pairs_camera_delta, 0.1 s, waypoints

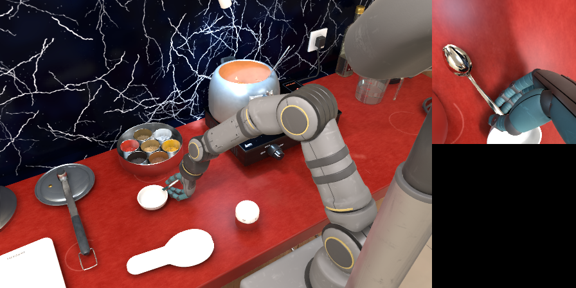R -130 121 1061, -78 12 62, 36 89 28, 12, tips 12 27 104, 18 52 105, 4 51 105. Camera 810, 0 -76 -65

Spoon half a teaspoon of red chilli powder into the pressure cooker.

position x=+0 y=+0 z=+0 rotation rx=+0.0 ry=+0.4 rz=+0.3 grip=-9 thumb thumb_x=+0 thumb_y=+5 thumb_z=+0 index index_x=+0 index_y=-5 index_z=+0 middle middle_x=-1 middle_y=-5 middle_z=+0
